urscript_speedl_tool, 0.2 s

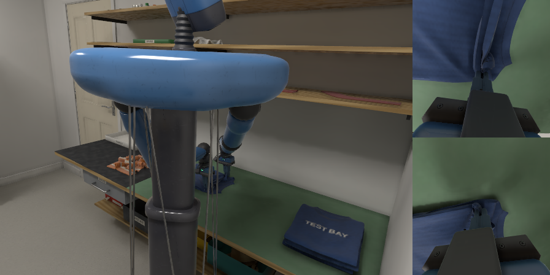R 163 717 1553, 12 99 4, 79 -7 -61, 4. L 33 716 1385, 12 99 4, 79 -7 -61, 4. Base. Camera 758, 1 30 96, 100 -4 0

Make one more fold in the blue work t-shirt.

speedl(in_tool([0.000, 0.000, 0.000, 0.00, 0.00, 0.00]), a=5) # right
rq_move(255) # right
speedl(in_tool([0.000, 0.000, 0.000, 0.00, 0.00, 0.00]), a=5) # left
rq_move(255) # left
set_base([0.000, 0.000, 0.00])
